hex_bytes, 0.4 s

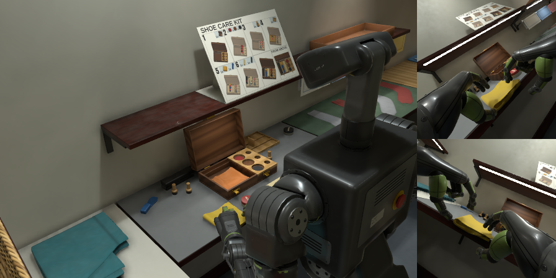R 93 903 1027, -70 68 24, -53 -71 46, 50, tips 15 14 124, 24 79 125, 6 79 125, -10 40 66, -21 39 59. L 15 871 970, -11 75 66, 14 67 -73, 50, tips 15 -14 124, 23 -80 126, 6 -79 125, -10 -40 66, -21 -39 60. Base. Camera 913, -3 48 88, 100 6 0

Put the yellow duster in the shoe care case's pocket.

80582888784A7666457978008008008008008008008008008008008008008008008068D793E87977C77079A800800800800800800800800800800800800800800800800800800
